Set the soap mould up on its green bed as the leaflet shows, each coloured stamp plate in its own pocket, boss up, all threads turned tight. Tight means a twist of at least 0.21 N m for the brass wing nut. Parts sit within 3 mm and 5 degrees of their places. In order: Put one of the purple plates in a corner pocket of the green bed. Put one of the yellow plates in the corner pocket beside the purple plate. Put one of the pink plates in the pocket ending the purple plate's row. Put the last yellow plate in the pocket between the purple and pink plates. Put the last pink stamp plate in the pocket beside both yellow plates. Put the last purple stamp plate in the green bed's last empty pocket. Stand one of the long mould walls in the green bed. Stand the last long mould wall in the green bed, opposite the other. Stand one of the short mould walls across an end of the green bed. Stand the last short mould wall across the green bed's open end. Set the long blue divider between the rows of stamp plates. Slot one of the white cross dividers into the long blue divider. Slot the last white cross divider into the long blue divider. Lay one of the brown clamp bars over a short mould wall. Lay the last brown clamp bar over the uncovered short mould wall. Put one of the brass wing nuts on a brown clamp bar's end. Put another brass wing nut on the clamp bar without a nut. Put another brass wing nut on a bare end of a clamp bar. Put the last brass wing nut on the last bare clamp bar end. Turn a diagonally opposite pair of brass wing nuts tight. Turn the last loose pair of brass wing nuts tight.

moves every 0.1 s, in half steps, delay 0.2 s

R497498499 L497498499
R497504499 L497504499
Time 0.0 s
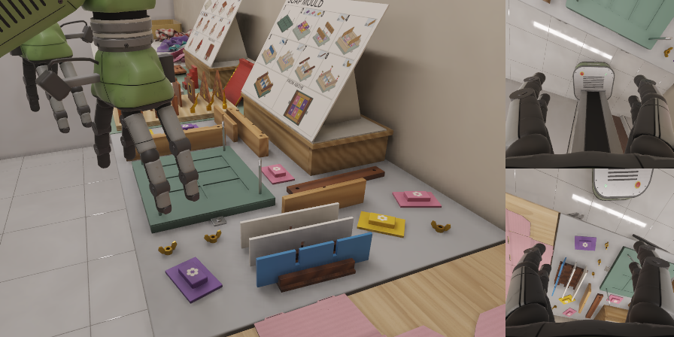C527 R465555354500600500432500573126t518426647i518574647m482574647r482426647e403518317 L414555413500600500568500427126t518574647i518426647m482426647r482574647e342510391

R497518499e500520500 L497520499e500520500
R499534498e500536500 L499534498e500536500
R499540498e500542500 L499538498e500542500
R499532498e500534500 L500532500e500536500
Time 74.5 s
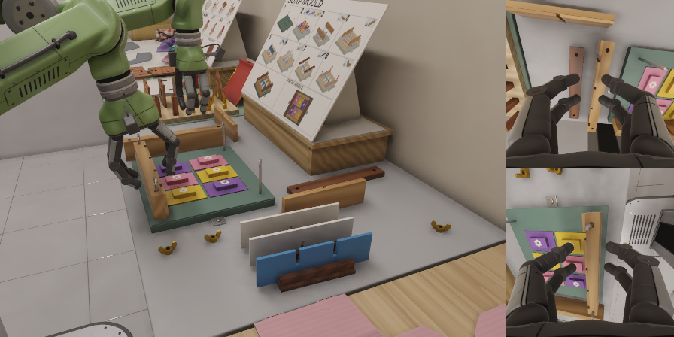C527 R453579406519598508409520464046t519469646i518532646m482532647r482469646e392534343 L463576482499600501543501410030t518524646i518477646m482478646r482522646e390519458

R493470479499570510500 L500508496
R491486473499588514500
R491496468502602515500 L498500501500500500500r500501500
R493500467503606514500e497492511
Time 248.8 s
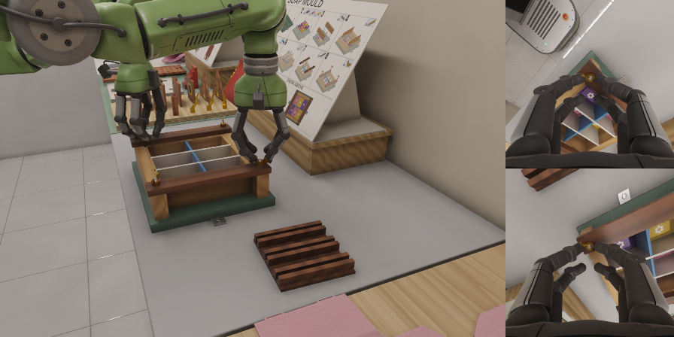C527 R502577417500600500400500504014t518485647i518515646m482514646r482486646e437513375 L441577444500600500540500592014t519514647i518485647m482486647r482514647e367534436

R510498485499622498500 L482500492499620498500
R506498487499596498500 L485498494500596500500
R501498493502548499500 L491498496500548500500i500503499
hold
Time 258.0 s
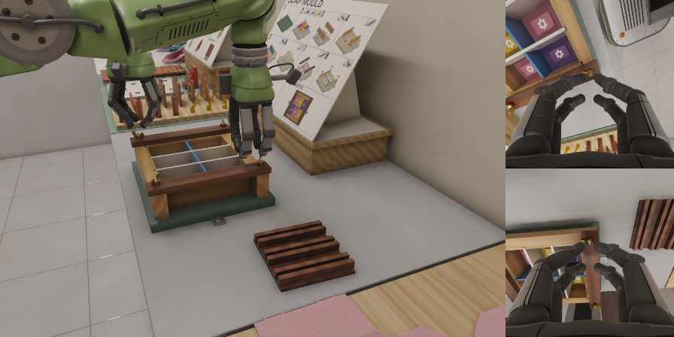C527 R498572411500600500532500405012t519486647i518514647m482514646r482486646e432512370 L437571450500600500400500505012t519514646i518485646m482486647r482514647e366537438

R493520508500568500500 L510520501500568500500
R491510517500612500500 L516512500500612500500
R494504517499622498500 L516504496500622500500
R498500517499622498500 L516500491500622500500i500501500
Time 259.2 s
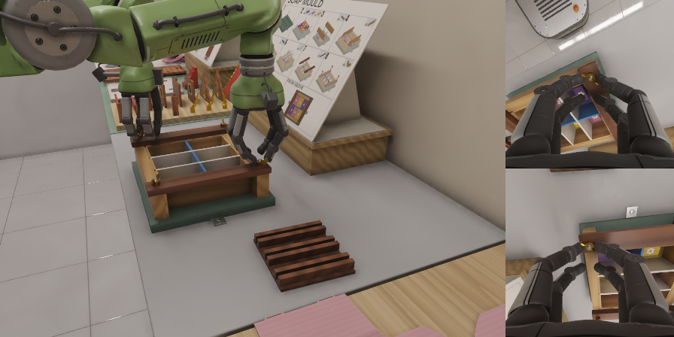C527 R501577417500600500402500481013t518485647i518515647m482514646r482486646e436514375 L441577445500600499519501598014t519515647i518485647m482486647r482514647e368536437

R516498491500622500500t501501499 L485498486500622500500i500503499
R514500488500622500500 L482498489500620500500t500499500
R510498485500614500500i500500499 L483498494500612500500
R503498489502572499500 L489500497500572500500
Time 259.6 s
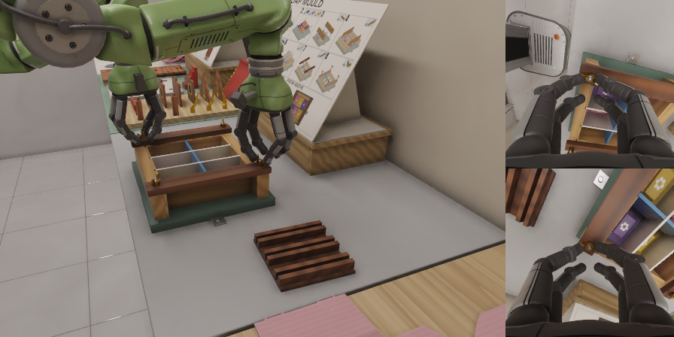C527 R505577416500600500424500565013t518485647i518515647m482514646r482486646e439514375 L439577442500600500588500547014t518515647i518485647m482486647r482514647e365534436

R500498496502526499500 L495498498500528500500
Rt501501500
Ri500499500
hold
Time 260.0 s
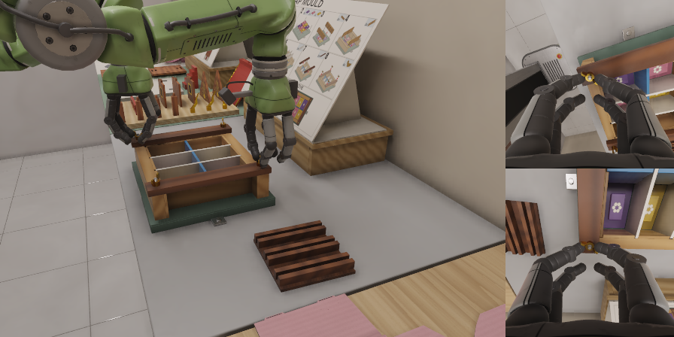C527 R506577414500600500458500591014t518485646i518515646m482514646r482486646e440514374 L437577441500600500600500505013t518515647i518485647m482486647r482514647e362532436

hold
R495494503500470500500 L504494500499468498500
R491486508500422500500i500499500 L511488503499420498500
R485482511500388500500t500501500 L515484506500390500500
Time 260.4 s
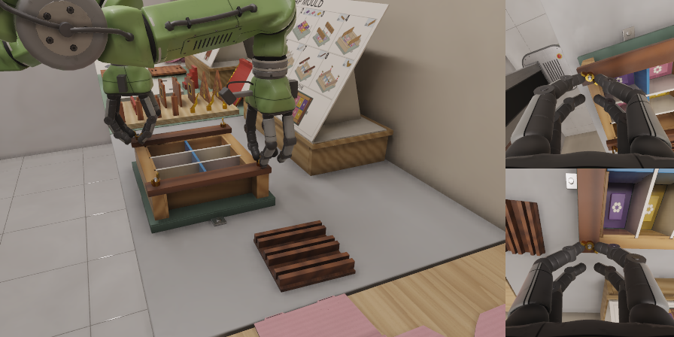C527 R506577414500600500456500590013t519485647i518515646m482514646r482486646e440514374 L437577441500600500600500508013t518515647i518485647m482486647r482514647e362532436

R483482510500380500500 L514482508500380500500i500499500
R481482506500378500500t499500500 L511482512500378500500
R479480503499378498500 L508482514500378500500
R478486498499378498500 L503486517500380500500
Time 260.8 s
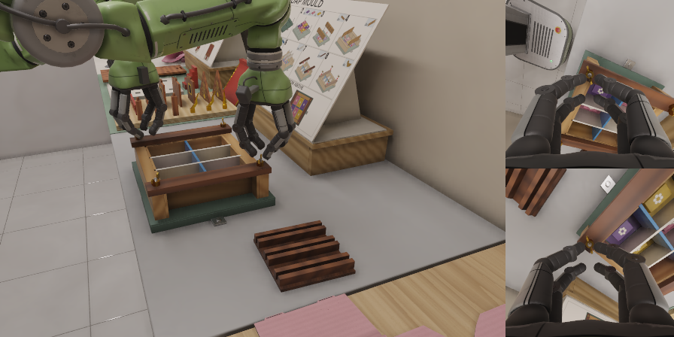C527 R504574417500600501405500532012t519486646i518514646m482514646r482486646e438513375 L440574443500600500564500577011t518514647i518487646m482486647r482514647e366533436

R479494496500378500500t500499500 L500492516500380500500
R483498491498380501500 L495498516500380500500
R486498487498380501500 L494500517500378500500
R488498484500378500500 L490500515498378501500
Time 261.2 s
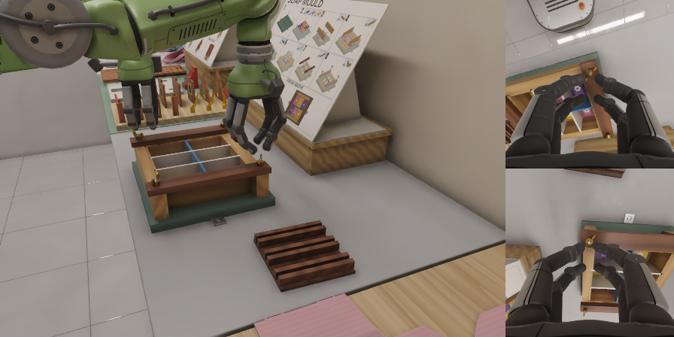C527 R499571416500600500416500446012t518486646i518514646m482514646r482486646e435514374 L441571446500600500480500598012t518514647i518486646m482486647r482514647e369535437

R491500480500378500500 L486498512500380500500
R494500481500378500500 L482498508500380500500
R498498480500378500500 L480498505500380500500
R502506483500378500500 L479508500500380500500
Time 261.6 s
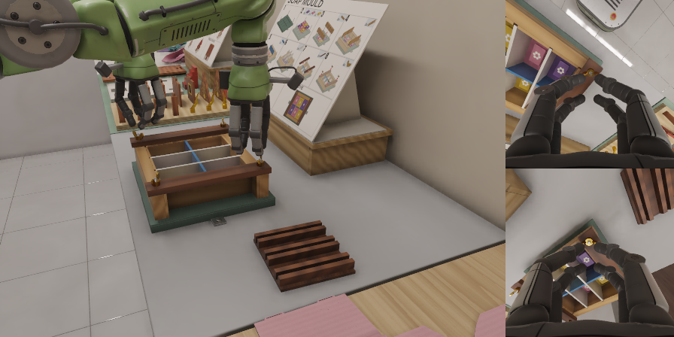C527 R498572413500600500479500402013t518485646i518514646m482514646r482486646e432513372 L440571449500600500417500555012t518514647i518486646m482486647r482514647e368537438

R506520483500380500500 L480520497500380500500
R504524491500438500500 L490524499500436500500
R498522504500530500500 L505522502500526500500
R493514511500592500500 L513516502500586500500
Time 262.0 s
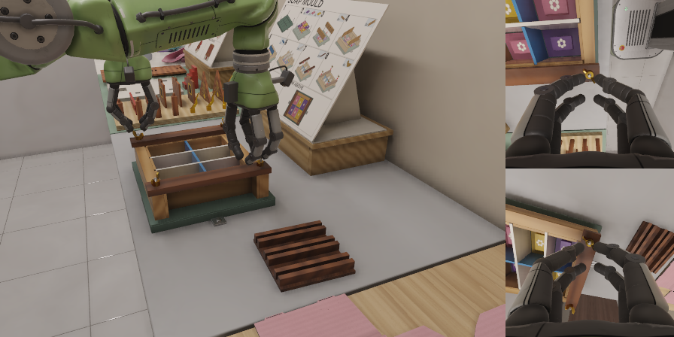C527 R499574409500600500568500426013t518485646i518514646m482514646r482486646e432512370 L435574449500600500407500464012t518514647i518486646m482486647r482514647e365539437

R490506515500612500500 L513506499500604500500
R495500516499614498500t500501500 L513500495500608500500
R500498516499614498500 L512500493500608500500
R502498515500614500500 L511500491499606498500
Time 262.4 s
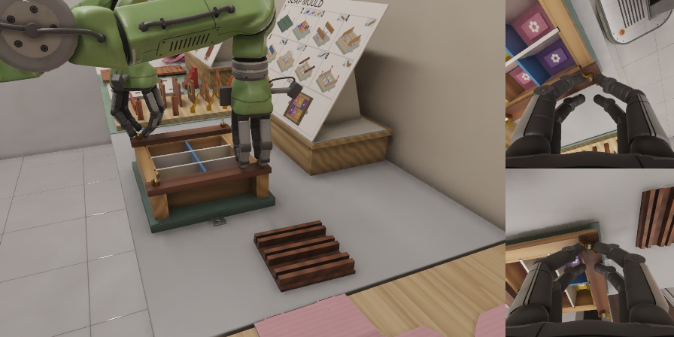C527 R498577411500600500521500402013t518485647i518514646m482514646r482486646e432514371 L438577450500600500401500512013t518514647i518485646m482486647r482514647e366539437

R506498515502614499500 L509498488499606498500i500501500
R510500513502614499500t501502500 L507498484502606499500
R512498509500614500500 L505500484502606499500
R512498505500614500500 L502500483500608500500
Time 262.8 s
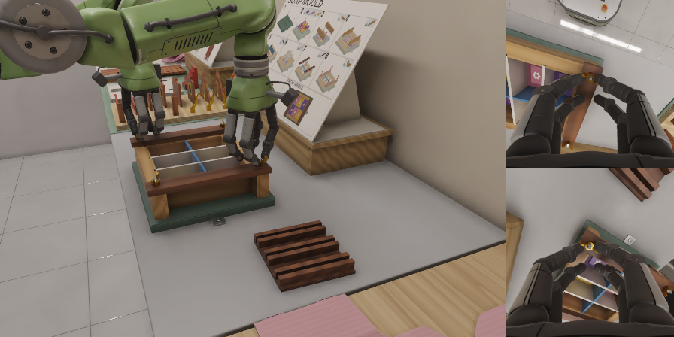C527 R499577416500600500434500425014t518485647i518515647m482514646r482486646e433515373 L441577448500600499447500585014t518515647i518485647m482486647r482514647e368537437

R514500501500612500500t501502499i500499500 L499498482500606500500t500500499
R515500498500614500500 L496498484500606500500i500502500
R516498496500614500500 L493500483500608500500
R512498493502600499500 L489498485499608498500t499499500
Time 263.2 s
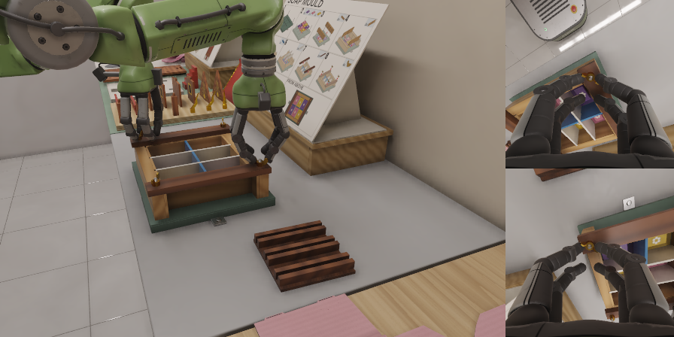C527 R502577417500600500401500488015t518485647i518515647m482514646r482486646e437514375 L441577445500600500512500599015t519515647i518484647m482486647r482514647e368536437

R508500493502578499500t502503499 L487498489499606498500i500503499
R504500495500548500500i500497499 L488500491502594499500t498498500
R501500497500522500500 L490500494502576499500i500504499
Rt503504498i500496499 L494500497500548500500i500505499
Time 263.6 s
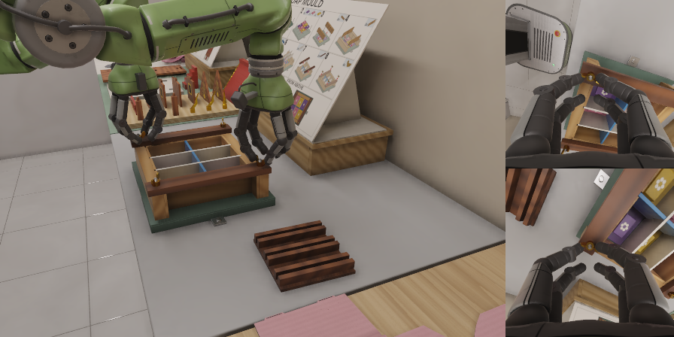C527 R505577416500600500419500559016t517484647i518516647m482514646r482486646e439514375 L439577442500600499584500554016t520516647i518483647m482486647r482514647e365534436

L497500499500522500500t497497499
L499500498i500507498
Rt503505498i500495499
R497498499 Li500508498
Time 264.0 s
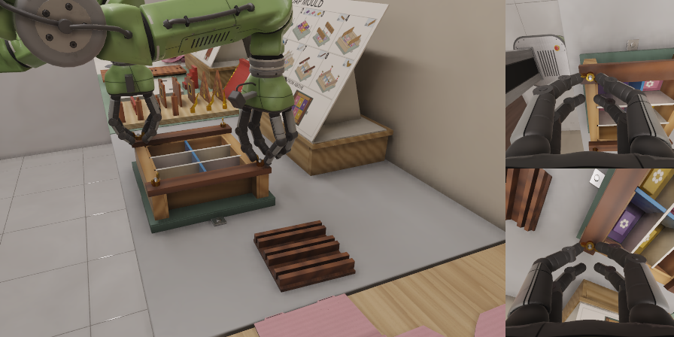C527 R505577416500600500422500562016t518484647i518516647m482514646r482486646e439513375 L438577441500600500596500529017t520515647i518483648m482486647r482514647e364533436

Lt496497499
Rt503505498i500494498 Li500509497
Lt496496498
Rt503506498 Li500510497
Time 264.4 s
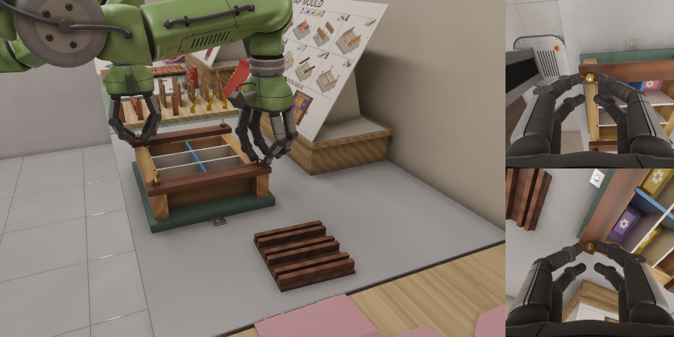C527 R505577416500600500422500562015t518484647i518516647m482514646r482486646e439514375 L438577441500600500596500529016t519515647i518483648m482486647r482514647e363533436

R497498499500496500500t503503498i500497498m500504500r500496500 L502498499499496498500t497499498i500507497m500497500r500503500
R492496502500460500500t503496499i500504499m500509500r500490500 L505496502500458500500t497505499i500501497m500492500r500508500
R488490502500428500500t503489499i500512499m500514500r500486500 L511490503500426500500t498513499i500493498m500486500r500513500
R494482490500448500500t502481499i500520499m500517500r500483500 L509482504500442500500t499520499i500484499m500483500r500517500
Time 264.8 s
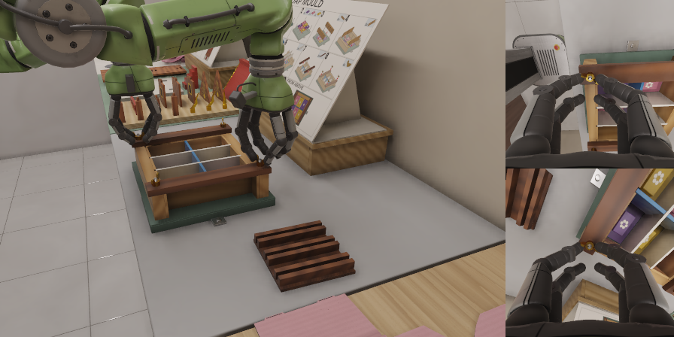C527 R505577416500600500418500558016t519484646i518516647m482516646r482484647e439514375 L438577441500600500594500534016t518516646i518484647m482484647r482516647e363533436

R506472474500490500500t499481500i500520500m500516500r500484500 L502476508500480500500t501519500i500479500m500483500r500517500
R519458448500520500500t498488501i500513501m500511500 L500460525500506500500t502511501i500484501
R528446424500534500500i500506501 L501448546500518500500t502504501
R532452415500538500500t498499500 L503452574500528500500t501500501
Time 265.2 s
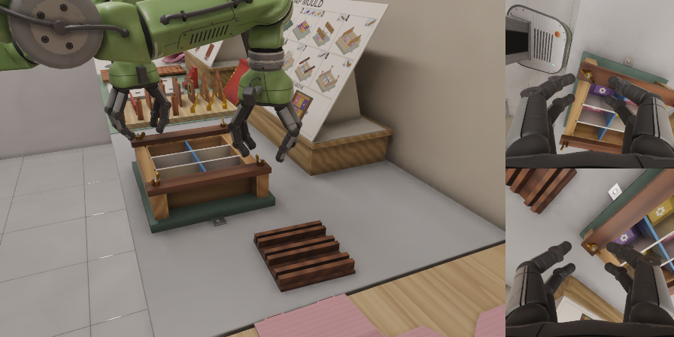C527 R505573413500600500406500534055t521464646i518535646m482534646r482466647e438514374 L440573443500600500579500561053t517537646i518468645m482466647r482534647e366533436

R531466418500538500500 L508464595500536500500
R522484437498530501500t499501500 L507482597500536500500
R515492462498518501500 L505494587502532499500
R506498483498508501500 L503498563503522501500
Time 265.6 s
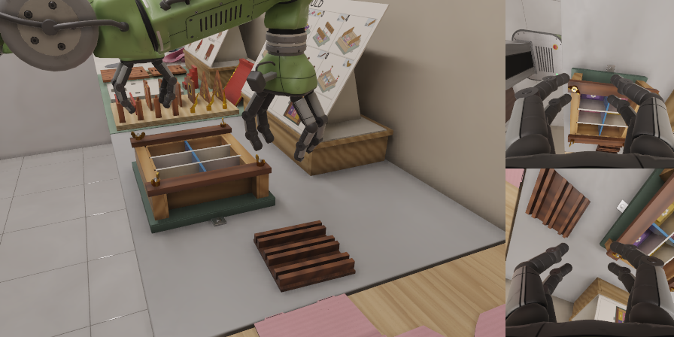C527 R512564396500600501419500558060t518462646i518538647m482538646r482462647e441512367 L441564460500600499590500543060t518538647i518462646m482462647r482538647e370526440

L501498538502514499500
L498498517
L498498504502502499500
hold
